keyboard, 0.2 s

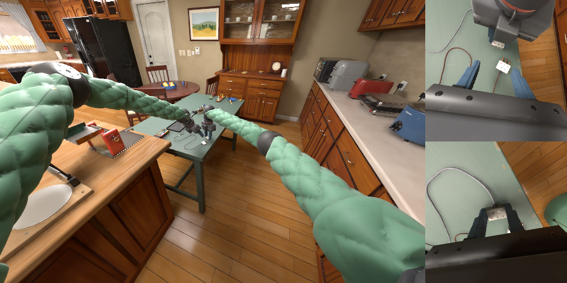R -34 605 903, -4 100 -3, 69 1 -73, 35. L -97 533 837, 37 84 40, 73 0 -68, 62. Camera 1422, 0 58 81, 100 0 0

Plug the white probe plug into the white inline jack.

R> x35 L> d5 f6 s2 i1 e2 l1
